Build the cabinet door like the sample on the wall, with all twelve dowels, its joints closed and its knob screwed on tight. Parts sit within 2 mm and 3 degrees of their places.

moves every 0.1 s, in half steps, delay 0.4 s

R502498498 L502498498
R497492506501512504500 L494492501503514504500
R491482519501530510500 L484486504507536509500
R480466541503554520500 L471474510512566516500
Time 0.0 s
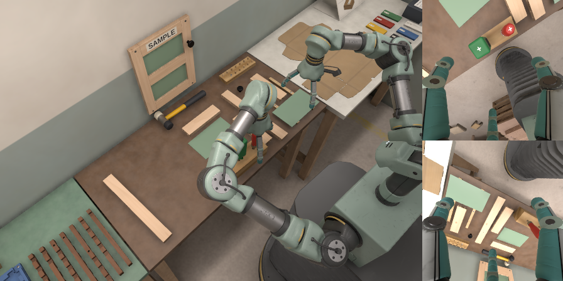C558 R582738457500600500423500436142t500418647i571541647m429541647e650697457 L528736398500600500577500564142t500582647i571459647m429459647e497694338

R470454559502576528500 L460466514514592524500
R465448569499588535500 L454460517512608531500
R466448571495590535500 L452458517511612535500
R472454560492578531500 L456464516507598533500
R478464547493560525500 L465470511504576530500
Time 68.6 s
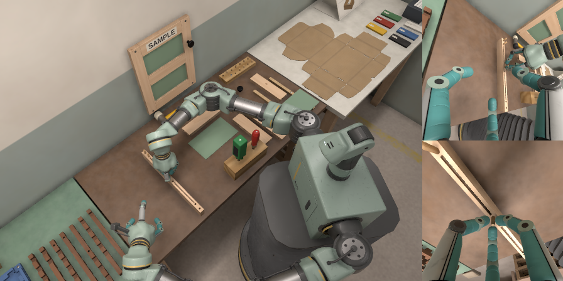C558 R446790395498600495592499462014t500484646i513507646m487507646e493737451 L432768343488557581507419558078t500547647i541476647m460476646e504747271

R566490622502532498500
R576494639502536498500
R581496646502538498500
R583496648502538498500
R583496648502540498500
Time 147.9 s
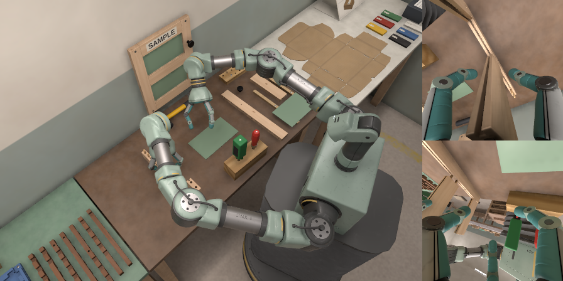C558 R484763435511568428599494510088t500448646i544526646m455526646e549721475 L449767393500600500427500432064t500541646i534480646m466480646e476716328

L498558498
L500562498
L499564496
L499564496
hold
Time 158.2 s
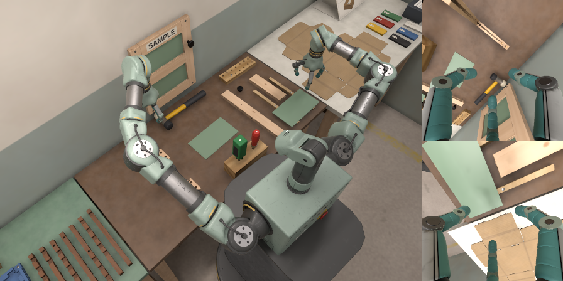C558 R604780509500600500518500598090t500447646i546526646m454526646e651725455 L435740432500600500406500467065t500541646i535480646m465480646e443698363

hold
hold
hold
hold
hold
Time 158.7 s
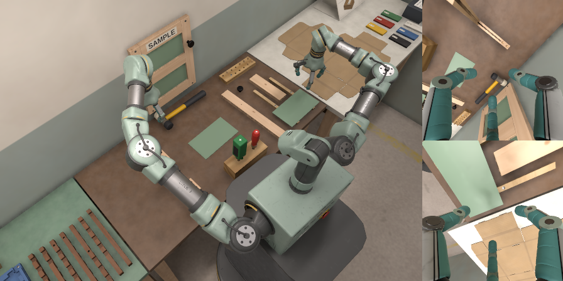C558 R604780509500600500518500598090t500447646i546526646m454526646e651725456 L435740432500600500406500467065t500541646i535480646m465480646e443698363

hold
R475504506500510500500t500503500i497499500m503498500 Lt500498500i498501500m502501500
R447512513500522500500i495498500m504497500 Lt500490500i491505500m509505500
R413522524500538500500t500510499i487493499m513492499 Lt500497500i496502500m504502500
R386530534500550500500t500503500i496498500m504498500 Lt500489497i486508496m514508496
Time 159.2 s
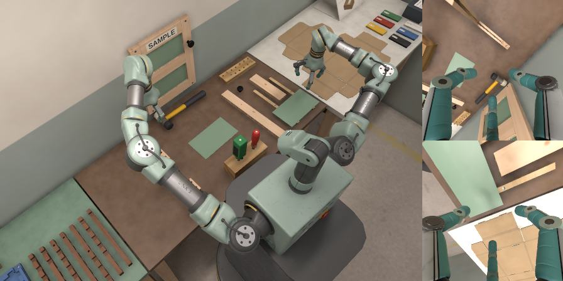C558 R604780509500600500518500598090t500447646i546526646m454526646e651725456 L436739432500600500406500467065t500541646i535480646m465480646e443698363

R366536541500558500500t500500501i501501500m499501500 Lt500496500i496502500m504502500
R358538542502560500500t500497501i505503501m495503501
R362538539502560500500 Lt500502501
R374534536502554500500 Lt500492498i489506496m511507496
R401526526500544502500 Lt500499501i500500501m500500501
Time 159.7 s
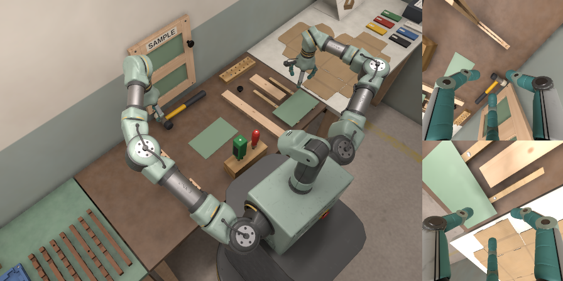C558 R591784514500600500538500593073t500454646i538522646m462521646e637722464 L435739432500600500406500467045t500532645i526485645m475485645e443698363

R428518518500532502500 Lt500495499i494503498m505503498
R459510510 Lt500503501i506497502m494497502
Lt500502501
Lt500503501
hold
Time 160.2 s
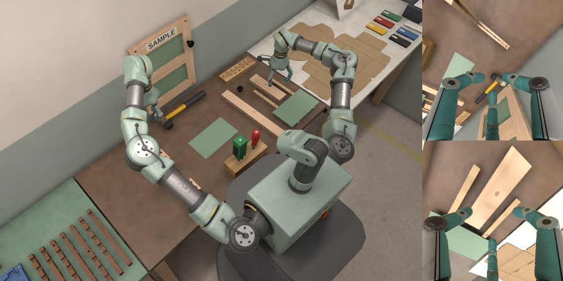C558 R565791522500600499570500572081t500451647i542525647m458524647e615724472 L435740432500600500406500467036t500528646i522487645m478487645e443698363

R499496496502500500500
hold
R499496496
hold
hold
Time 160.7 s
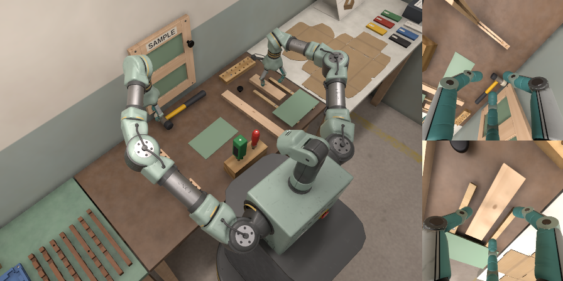C558 R562792523500600500572500569081t500451647i542525647m458524647e612725473 L436739432500600500406500467043t500530646i526485646m475486646e443698363

R504518499
R506540501
R506558503500502500500
R505560503
R502554500
R502542498500500500500t500504500i496498500m504498500
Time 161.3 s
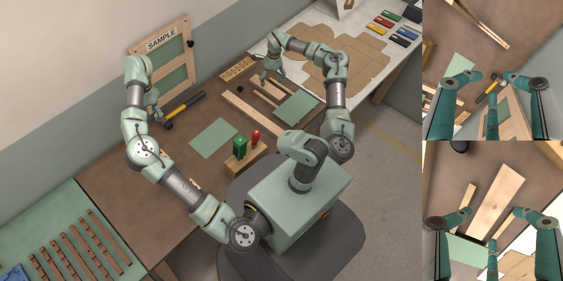C558 R562793523500600500572500569081t500451647i542525647m458524647e612726473 L435739432500600500406500467043t500530646i526485646m475486646e443698363

R499526496t500512500i490494500m510494500
Rt500506499i492495499m508495499
Rt500514497i483490496m517490496
Rt500522493i475484490m525484490
Rt500525493i475483490m525483490
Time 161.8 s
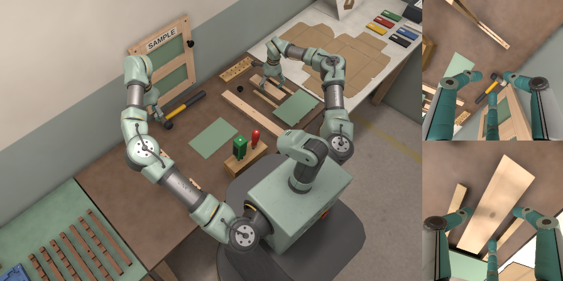C558 R563805524500600500573500568078t500453647i541524647m459523647e611731473 L435740432500600500406500467043t500530646i526485646m475486646e443698363

R499494496t500531490i479480490m521480490 L503498495500504500500
R499472494t500528493i490481495m510481495 L516494498503520495500
R497446490500498500500t500525494i498482498m502482498 L532490498507542491500
R489424479499494504500t500522495i494488497m507488497 L554486498514572486500
R481416464497486508500t500520496i496490498m504490498 L573482500520594481500
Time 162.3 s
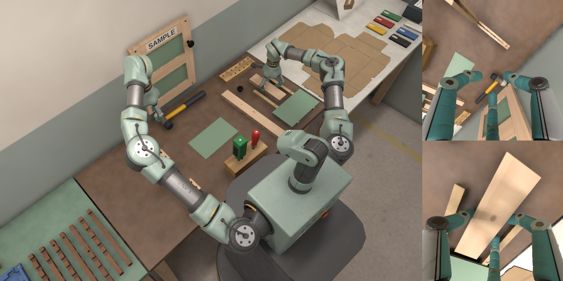C558 R563806524500600500573500569052t500456646i521520643m479520643e611732473 L435739432500600500406500467043t500530646i526485646m475486646e443698363

R468418442492470517500t500518496i499492498m502491498 L585480500526610480500
R457420421489456524500t500516497i501492499m499492499 L591478501530618482500
R446420403488444532500t500515498i502493500m498492500 L593478503536620485500
R438416391489438536500t500514498i502493500m497493500 L593478503540622486500
R433412382491436540500i502493500 L595478501547620489500
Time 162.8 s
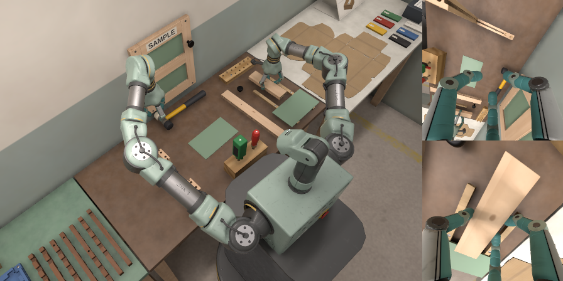C558 R561795521498600499570503572051t500456647i520520644m480520644e615726472 L444738433508599505401508506043t500530646i526485646m475486646e441698361

R431410378494436541500t500513498 L595478501551618491500
R431410378498436545500i503493500 L593478501556616494500
R431410378500438546500t500512498 L593478503560614498500
R432412378503440548500i503494500m497493500e515496494 L593478503565612501500
R433412380505442550500e508498497 L595478503569610502500
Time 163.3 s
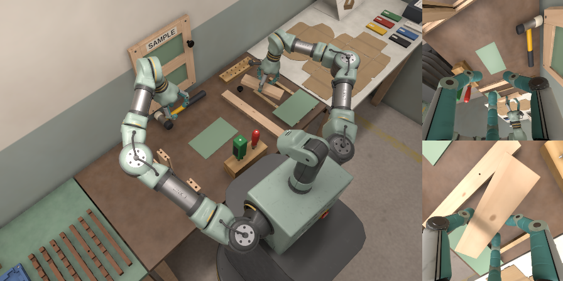C558 R549780501478597487535520592053t500456647i521520644m479521644e623723470 L463734434527595516439504579043t500530646i526485646m474486646e438702358

R432412378507442552500e506496497 L595478503573606504500
R431414380509444553500 L593478501576602506500
R436418386511450551500t500513497m499493499 L587480502576594508500
R441426395513456547500 L579480501572584508500
R454440416511466539500t500514497i501493499 L563484501560564508500
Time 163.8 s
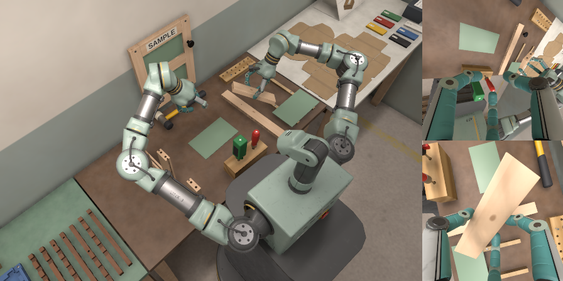C558 R534761475455585474483521596054t500455647i522521644m478520645e627722468 L485729436546584528517461590043t500530646i526485646m474486646e436709359

R465456438508476529500i500492499m500493499 L546488500543546506500
R481472462504486518500t500515498i499491499m501492499 L528492498527526502500
Rt500516497m502492499
hold
L499498496502502500500
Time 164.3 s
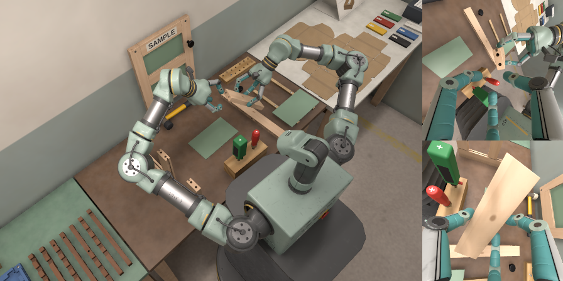C558 R523748457441573465454505588054t500456647i522521644m478520644e625722469 L499726437558574534557433547043t500530646i526485646m474486646e436716362

R499496496t500515497i500492499m500493499 L499498496
hold
Rt500514497i501493499m499494499
hold
Ri502493500
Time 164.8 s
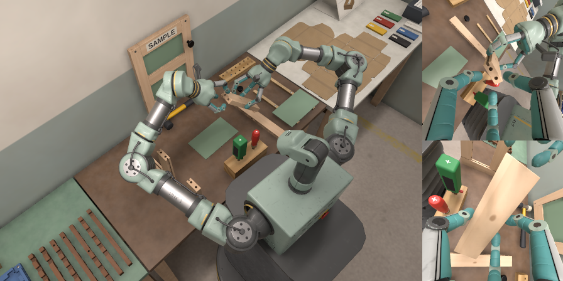C558 R521746454438570464450501586053t500456647i522521644m479520644e625723469 L501725437560571535561430537043t500530646i526485646m474486646e436717363

Ri500492499m501493499
Rt500515497i499491499m502492499
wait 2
Rm501493499 L509512507500504500500
L516528516500508500500
Ri500492499m500493499 L525540521
L529542520
L529536516
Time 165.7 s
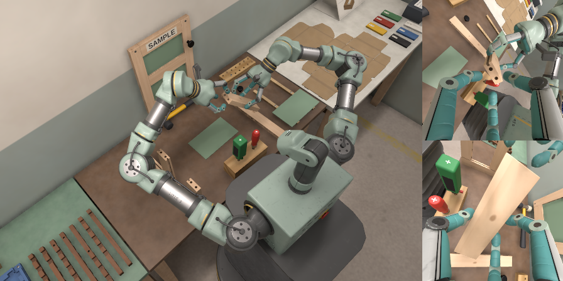C558 R521746454438570464450501586053t500456647i522521644m479520644e625723469 L502726438561571535561430536043t500530646i526485646m474486646e436717363

L528528510t500496500i497501500m503501500
L519518505t500488500i490505500m510505500
hold
Lt500489500i490506500m510506500
Lt500497498i496503498m504503498
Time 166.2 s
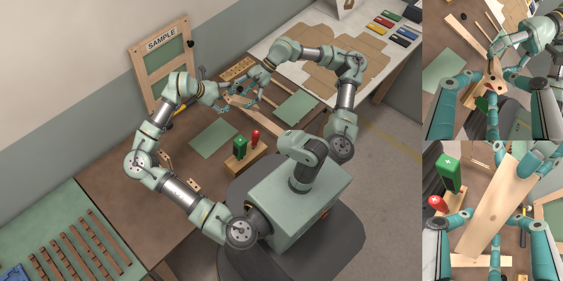C558 R521746454438570463450501586053t500456647i522521644m479521644e625723469 L506733442562571533563430535043t500530646i526485646m474486646e438722368

Lt500488493i487509491m513509491
R499496496t500511498i499496499m501496500 Lt500480488i479514484m521515484
Rt500504500i500498500m500498500 Lt500478487i480514485m520515485
Rt500499500i501500500m499500500 Lt500475486i486515489m514515489
Rt500498500i502500500m498500500 Li492515493m509515492
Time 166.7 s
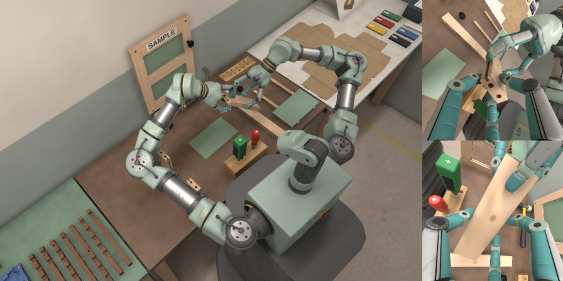C558 R521746454439570464450501586053t500456647i522521644m479521644e625722469 L508735443562571533562430535024t500522647i516489646m484489647e438723369

Rt500497500i504501500m497501500 Lt500476488m508516492
Rt500496500i504502500m496502500 Li493516493m508517492
Rt500488499i520507501m482506501
Rt500491500i519505502m481505502 Lt500474486i494517493m507517492
Rt500497500i516503502m484503502 Lt500474486i495517493m506517493
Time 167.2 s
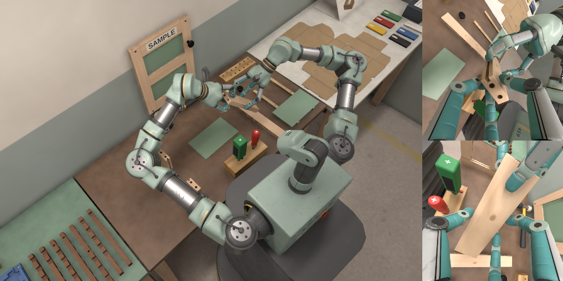C558 R521746453438570464450501586057t500453647i523522644m477522644e625723469 L508735443562571533562430535013t500521646i506491641m494491641e438723369

Rt500504500i508500501m491501501
R502494500 Li496517494m504517493
R515480506m498500500
R530462516 Lt500473485i497517494m503518493
R540446525 Li498518494m502518494
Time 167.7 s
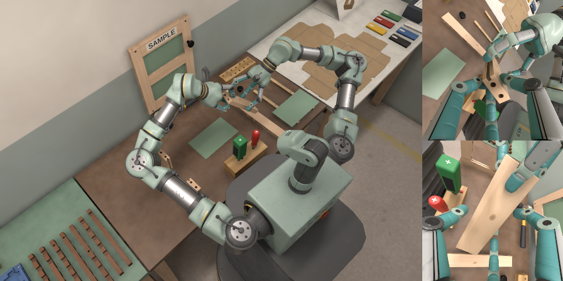C558 R521746454438570463450501586088t500444647i543527647m458527646e625723469 L508735443562572533563430535012t500522646i506492641m494492642e438722369

R536444527498502500500 L497496496498498498500
R517460522485512496500 L481498493485484496500i500518495m501518494
R490482514466524491500 L456498488467464495500e492492487
R452508505445540483500 L427500482446440491500i501518495m500519494
R419526501426552476500 L406500479430420490500
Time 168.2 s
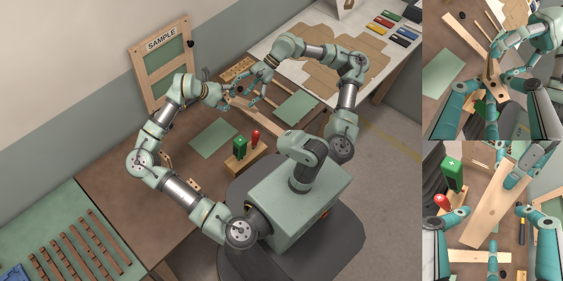C558 R526739457438570464450501587088t500448647i545526647m456526647e628721468 L508735443562572533563430535012t500522646i506492642m493492642e439722369

R397540498413560470500e423520527 L393500474422404489500
R385546498404564465500 L387500473420394489500
R381548498400562462500 L385500472422388491500t500472484
R379550499397560458500 L385500472424384492500
R379550499397556454500 L385500472428382494500
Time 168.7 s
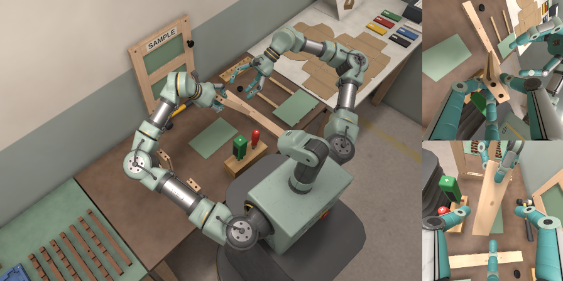C558 R519739459436563457471532590088t500448647i545526647m456526647e621723470 L497736440555578530542444571012t500522647i507492642m493492642e436718364

R376552497396552452500 L385500472433378497500
R376550497394548448500e380544507 L383500472437376501500e502472488
R378550497396544448500 L383500472442374504500e509462491
R387546498400538449500 L385500474446372505500
R397544498410532452500 L385502474451370509500
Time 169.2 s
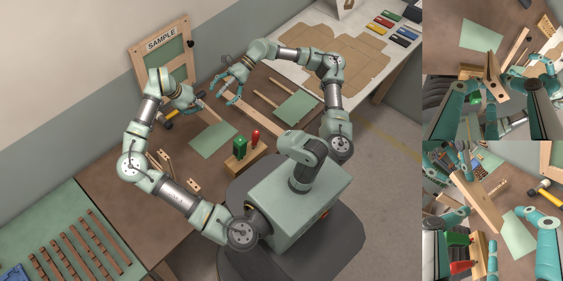C558 R495749459432548445520585550088t500448647i545526647m456526647e601730475 L474737435540589522470490595012t500522647i507493642m493493642e435709358

R419532497428522462500 L387500473457368510500t500471483i501518496m500518495
R441522496447516471500 L387502473461368513500
R467512497470510484500 L387502471468368517500
L391502473472370518500
L408502477478382519500
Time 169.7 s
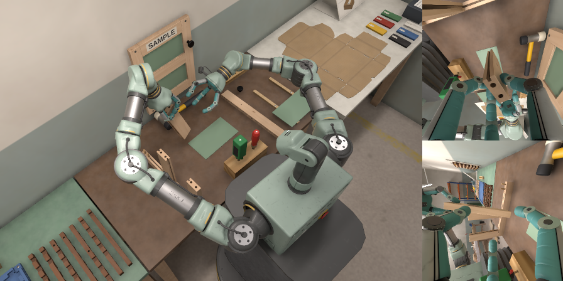C558 R472759459430531436555581479088t500448647i545526647m456526647e579738474 L450738430522597512408517536012t500522646i507493642m493493642e437702356

L427504482482400519500
R502496498500500500500 L450516487490432514500
L468528490
L483526492
L493516495
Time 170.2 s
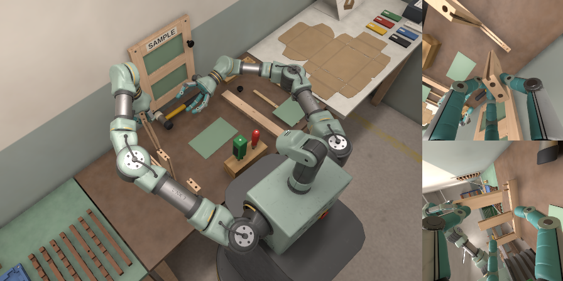C558 R466761459429527435561570462088t500448647i545526647m456526647e575740472 L428739425505600503414506450012t500522646i507493643m493493642e439699357

hold
hold
hold
hold
R502498498
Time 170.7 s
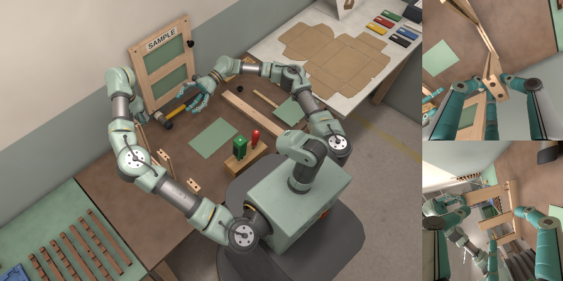C558 R466761459429527435561570462088t500448647i545526647m456526647e575740472 L422744424500600500427500432012t500522646i507493643m493493642e437701356

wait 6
R504498497 L504496497
hold
hold
L504504497
L502514498
L499524496
L499526496
L502526498
L502524498
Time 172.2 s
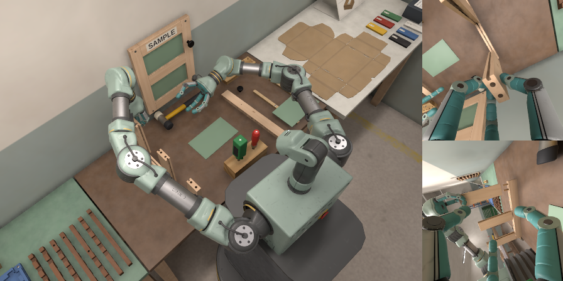C558 R466761459429527435561570462088t500448647i545526647m456526647e575740473 L422744424500600500427500432012t500522646i507493643m493493642e437701356

L504524497
L504526497
L502524498
hold
hold
